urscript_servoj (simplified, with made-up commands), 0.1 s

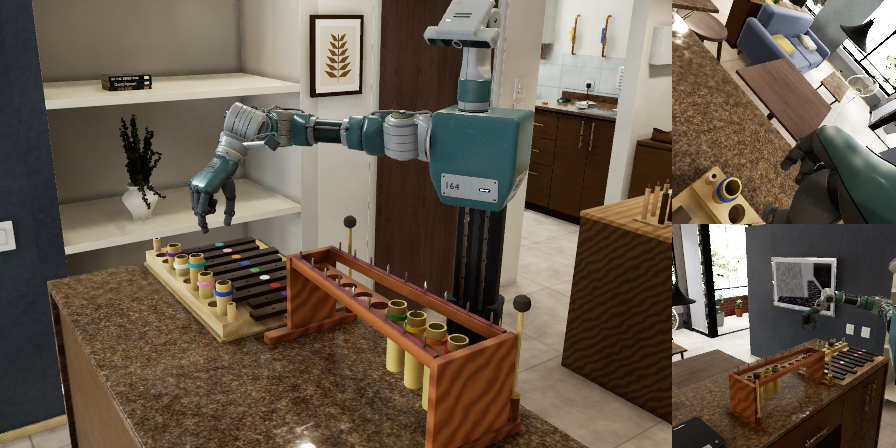R joints 78 84 -66 109 70 -72 38, 513 -397 233, 0 0 -100, 98 -20 0, 27, tips 15 17 124, 15 76 126, 6 43 74, -9 40 66, -22 39 60. Torso joints 878. Base. Camera 1519 431 663, -83 -45 -32, -48 88 1
servoj([1.3584, 1.4673, -1.1500, 1.9097, 1.2291, -1.2566, 0.6612])
rq_move(183)
set_thumb([0.015, 0.017, 0.124])
set_index([0.015, 0.076, 0.126])
set_middle([0.006, 0.043, 0.074])
set_ring([-0.009, 0.040, 0.066])
set_little([-0.022, 0.039, 0.060])
set_torso([0.878])
set_base([0.000, 0.000, 0.0000])

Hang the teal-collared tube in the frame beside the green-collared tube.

servoj([1.3023, 1.6090, -1.1743, 1.8760, 1.2957, -1.1274, 0.5483])
set_middle([0.006, 0.044, 0.074])
set_little([-0.021, 0.039, 0.060])
set_torso([0.876])
